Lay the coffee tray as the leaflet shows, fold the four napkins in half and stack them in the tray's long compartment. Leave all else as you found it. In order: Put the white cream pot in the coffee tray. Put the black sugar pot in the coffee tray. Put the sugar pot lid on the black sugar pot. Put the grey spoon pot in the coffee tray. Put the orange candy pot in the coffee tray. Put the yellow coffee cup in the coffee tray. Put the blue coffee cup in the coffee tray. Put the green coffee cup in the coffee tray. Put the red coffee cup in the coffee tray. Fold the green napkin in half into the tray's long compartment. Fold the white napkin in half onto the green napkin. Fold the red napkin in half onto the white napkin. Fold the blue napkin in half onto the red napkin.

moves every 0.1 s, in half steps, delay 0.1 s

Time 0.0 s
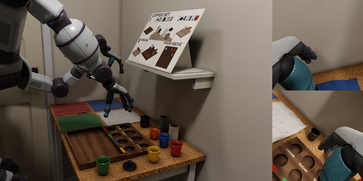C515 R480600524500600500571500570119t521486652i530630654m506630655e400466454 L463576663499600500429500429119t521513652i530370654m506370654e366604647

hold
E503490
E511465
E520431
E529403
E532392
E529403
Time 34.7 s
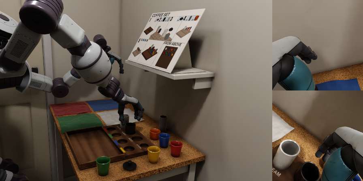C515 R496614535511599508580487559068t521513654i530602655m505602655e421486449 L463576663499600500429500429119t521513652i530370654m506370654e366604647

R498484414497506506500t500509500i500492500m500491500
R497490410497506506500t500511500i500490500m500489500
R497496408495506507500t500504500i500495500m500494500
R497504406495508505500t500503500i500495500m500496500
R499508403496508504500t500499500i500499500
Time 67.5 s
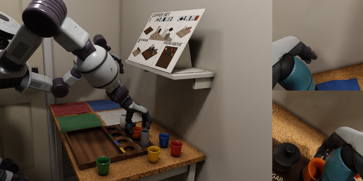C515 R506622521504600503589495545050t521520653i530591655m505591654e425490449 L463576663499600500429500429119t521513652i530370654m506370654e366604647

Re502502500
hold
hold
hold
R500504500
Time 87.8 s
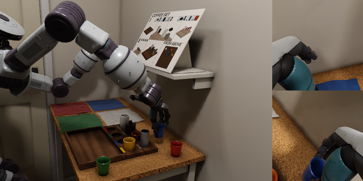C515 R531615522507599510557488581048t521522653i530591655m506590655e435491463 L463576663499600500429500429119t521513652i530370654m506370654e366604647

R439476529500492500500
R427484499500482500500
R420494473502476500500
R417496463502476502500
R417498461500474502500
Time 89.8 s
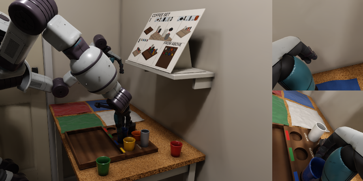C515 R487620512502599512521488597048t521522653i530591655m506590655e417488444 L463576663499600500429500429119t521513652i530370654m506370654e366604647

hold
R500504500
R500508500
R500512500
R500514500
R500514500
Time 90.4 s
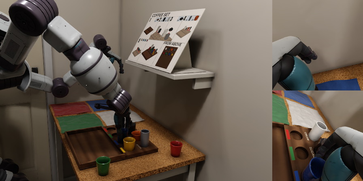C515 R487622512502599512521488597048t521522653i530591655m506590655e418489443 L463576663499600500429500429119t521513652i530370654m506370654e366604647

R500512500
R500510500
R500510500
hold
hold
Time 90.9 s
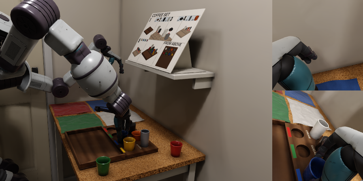C515 R487625512502599512521488597048t521522653i530591655m506590654e420491442 L463576663499600500429500429119t521513652i530370654m506370654e366604647

hold
Rt500507499i500495499m500498499
Rt500501500i500499500m500499500
Rt500499500i500501500m500501500
hold
Rt500499500i500501500m500501500
Ri500501500m500501500
Rt500495500i500505500m500506500
Ri500507500m500508500
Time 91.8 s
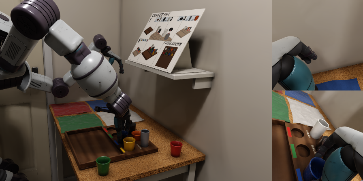C515 R487625512502599512521488597053t521519653i530594655m506592655e420491442 L463576663499600500429500429119t521513652i530370654m506370654e366604647

Rt500497500i500505500m500506500
Rt501500500
Rt500501500
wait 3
R500494500
R500484500
R500472500
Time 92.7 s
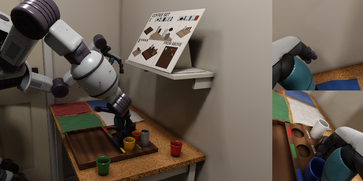C515 R487624512502599512521488597062t521516653i530599655m506599655e419490443 L463576663499600500429500429119t521513652i530370654m506370654e366604647

R498462498
R495456493
R494456481t500499500i500502500m500502500
R490462463t500495500i500505500m500505500
R483470446500502500500t500492500i500508500m500508500
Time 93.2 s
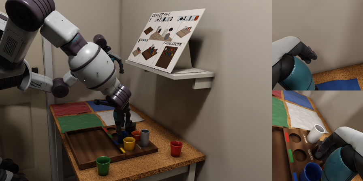C515 R486614509503599512521488597063t521516653i530600655m505600655e413483444 L463576663499600500429500429119t521513652i530370654m506370654e366604647

R479482428498512500500t500491500i500508500m500508500
R476492418498520502500
R476500414498526502500
R477502412498528502500
R478502412496528500500
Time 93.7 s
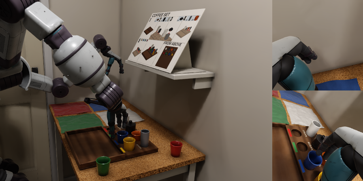C515 R481611490504599511535488593081t521507653i530609655m505609655e400478438 L463576663499600500429500429119t521513652i530370654m506370654e366604647

R478500412496526500500
R478500414496526500500
R478502418498526502500
R481502426498524502500
R484504433498520502500
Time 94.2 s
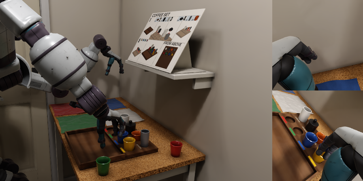C515 R475612469505599509555490583082t521507653i530609655m505609655e388476434 L463576663499600500429500429119t521513652i530370654m506370654e366604647

R487510443496512500500
R488516451
R491518459
R492516463
R495514472
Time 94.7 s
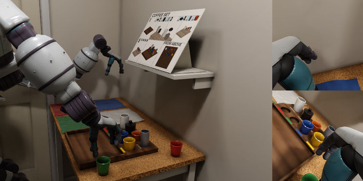C515 R472615456505600507561491579082t521507653i530609655m505609655e385478431 L463576663499600500429500429119t521513652i530370654m506370654e366604647

R496508482
R499504492
hold
hold
hold
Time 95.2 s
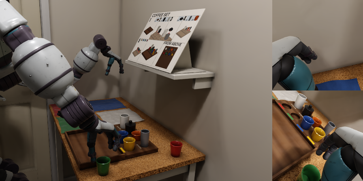C515 R472616453505600507561491579082t521507653i530609655m505609655e385479430 L463576663499600500429500429119t521513652i530370654m506370654e366604647

R498506500
R498514500
R498526500
R500534500
R500538500
R500534500
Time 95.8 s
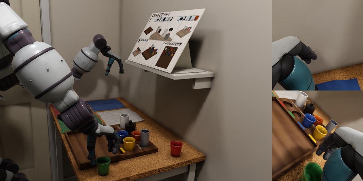C515 R471622453505600507561491579082t521507653i530609655m505609655e387483427 L463576663499600500429500429119t521513652i530370654m506370654e366604647

R500526500
R500518500
R500510500
hold
hold
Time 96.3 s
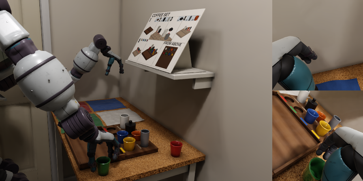C515 R471627453505600507561491579082t521507653i530609655m505609655e388486425 L463576663499600500429500429119t521513652i530370654m506370654e366604647

hold
Rt500503500i500497500m500496500
Rt500507500i500493500m500493500
Rt500510500i500490500m500490500
Rt500511500i500489500m500489500
Rt500510500i500489500m500489500
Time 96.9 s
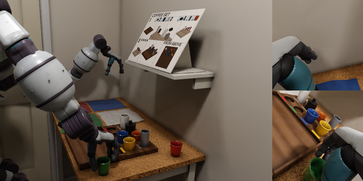C515 R471627453505600507561491579062t521516653i530599655m505599655e389486425 L463576663499600500429500429119t521513652i530370654m506370654e366604647

Rt500509500i500489500m500489500
Rt500509500i500489500m500489500
Rt500498500i500499500m500499500
Rt501505499i500498499m500500499
Rt501511498i499495498m501499498
Rt501515497i499492498m501497498
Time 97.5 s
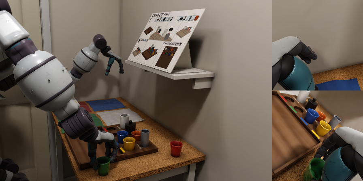C515 R471627453505600507561491579051t521520654i530591655m505591655e388486425 L463576663499600500429500429119t521513652i530370654m506370654e366604647

Rt501513498m500496499
Rt501514498i500489499m500494499
hold
hold
Ri500490498
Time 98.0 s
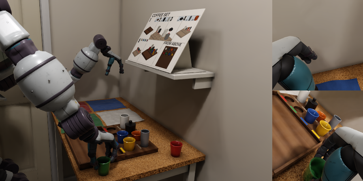C515 R471627453505600507561491579048t521522653i530590655m506590654e389486425 L463576663499600500429500429119t521513652i530370654m506370654e366604647

hold
hold
R498492500
R498482502
R498470502
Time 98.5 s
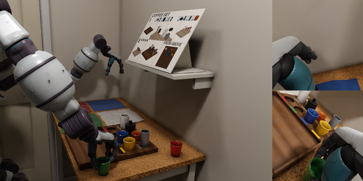C515 R471626453505600507561491579048t521521653i530590655m506590654e388485426 L463576663499600500429500429119t521513652i530370654m506370654e366604647

R499462506
R498458514
R495462527500496500500
R493474545500492500500
R493488563502488500500
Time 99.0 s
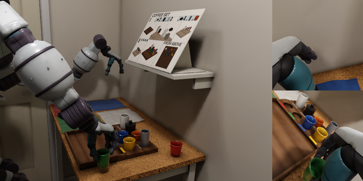C515 R470617456505600506560492580048t521521653i530590655m506590654e385478431 L463576663499600500429500429119t521513652i530370654m506370654e366604647

R493496577502486500500
R490498586500484500500
R489496592500484500500
R489496592500484500500
R489496594502482500500
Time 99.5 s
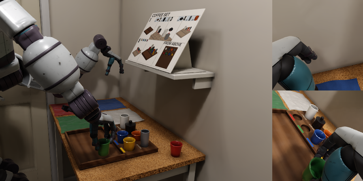C515 R468616477504600507550492586048t521521653i530590655m506590654e390476435 L463576663499600500429500429119t521513652i530370654m506370654e366604647

R491496592502482500500
R491496592502482500500
R491498592502484500500
R493498591502484500500
R497496591500484500500
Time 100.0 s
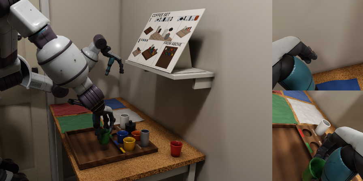C515 R466616500503600508536491593048t521521653i530590655m506590654e397476439 L463576663499600500429500429119t521513652i530370654m506370654e366604647

R510498585500484500500
R526502580502486500500
R533504573502488500500
R534504564502490500500e551518524
R531504555502492500500e545518521
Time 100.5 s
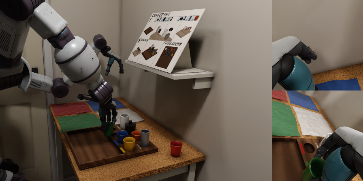C515 R470616520502600508524492597048t521521653i530590655m506590654e411478448 L463576663499600500429500429119t521513652i530370654m506370654e366604647

R529506545502494500500e540520515
R528510531
R527514521
R519516510
R511516505
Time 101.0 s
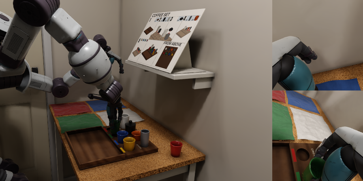C515 R477618529501600508521491597048t521521653i530590655m506590654e418481451 L463576663499600500429500429119t521513652i530370654m506370654e366604647

R502510502
hold
hold
hold
hold
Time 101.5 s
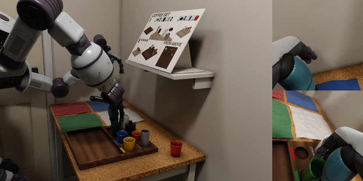C515 R478620530502600509521491597048t521521653i530590655m506590654e420484451 L463576663499600500429500429119t521513652i530370654m506370654e366604647

R500504500
R500508500
R500512500
R500512500
R500512500
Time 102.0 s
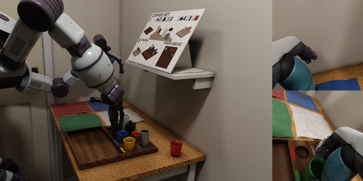C515 R478622530502600509521491597048t521521653i530590655m506590654e421485450 L463576663499600500429500429119t521513652i530370654m506370654e366604647

R500512500
R500512500
R500510500
hold
hold
